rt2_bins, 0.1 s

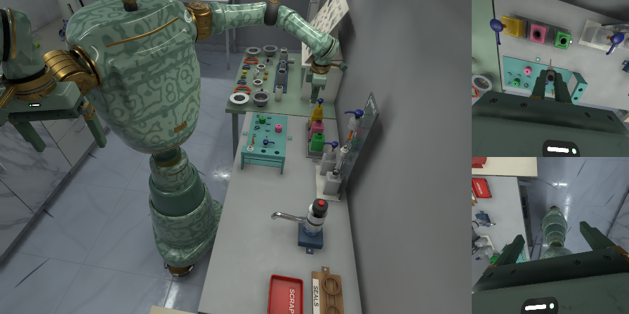R 279 -361 522, 0 1 -100, -72 -69 -1, 110. L 441 450 262, 1 0 -100, 49 -87 0, 17. Base. Camera 782 -453 880, -44 53 -72, 78 63 -1

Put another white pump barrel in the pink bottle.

0 128 128 128 128 128 128 0 133 143 123 128 128 128 230 128 128 128
